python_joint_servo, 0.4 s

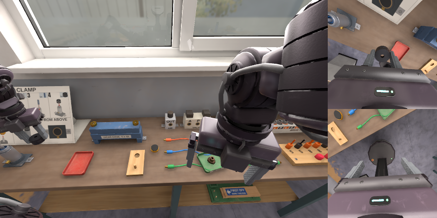R joints 164 23 -114 124 -54 60 -163, 304 -40 282, 0 0 -100, 0 -100 0, 110. L joints 18 129 -37 97 -71 35 125, 292 606 163, 1 -1 -100, 66 -75 1, 42. Torso joints 644. Base. Camera 136 29 550, 76 24 -60, 31 -95 0
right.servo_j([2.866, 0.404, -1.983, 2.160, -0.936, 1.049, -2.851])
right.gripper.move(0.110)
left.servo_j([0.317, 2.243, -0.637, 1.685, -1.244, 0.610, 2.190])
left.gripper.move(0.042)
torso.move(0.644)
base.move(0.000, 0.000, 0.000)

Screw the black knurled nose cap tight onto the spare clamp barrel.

left.servo_j([0.160, 2.254, -0.700, 1.397, -1.209, 0.752, 2.265])
left.gripper.move(0.032)
